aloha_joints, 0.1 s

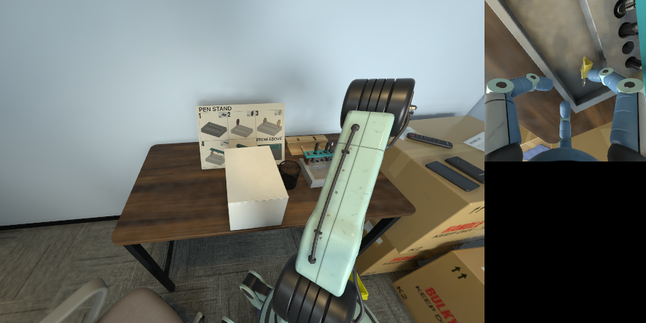R joints 95 42 87 21 50 2, -54 -587 799, 7 -8 -99, -35 -93 5, 53, tips 0 -29 132, 40 23 144, -25 14 132. Torso joints 128. Base. Head -58 42. Camera 32 139 1384, 40 -63 -67, -85 -53 0
[1.659, 0.727, 1.524, 0.368, 0.870, 0.042, 0.38, 0.000, -0.029, 0.132, 0.040, 0.023, 0.144, -0.025, 0.014, 0.132, 0.128, 0.000, 0.000, 0.000, -1.010, 0.732]

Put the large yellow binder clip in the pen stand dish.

[1.659, 0.727, 1.524, 0.368, 0.870, 0.042, 0.38, 0.000, -0.033, 0.135, 0.038, 0.022, 0.145, -0.025, 0.015, 0.134, 0.128, 0.000, 0.000, 0.000, -1.009, 0.732]
